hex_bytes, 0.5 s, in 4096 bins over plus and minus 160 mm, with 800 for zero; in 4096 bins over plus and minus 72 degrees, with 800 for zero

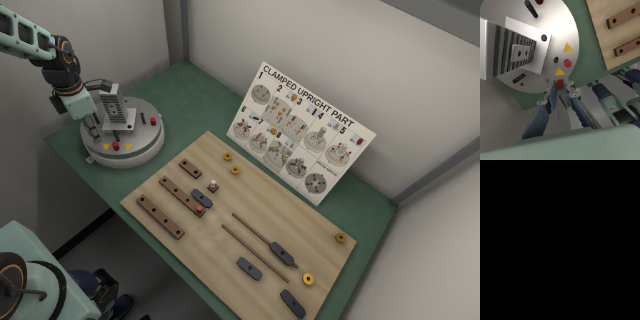R -352 680 504, 1 100 0, 63 -1 -77, 17. Base. Camera 821, 10 83 55, 99 -12 0

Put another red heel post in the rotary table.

87D2F47FC7FE801867FFF800800800
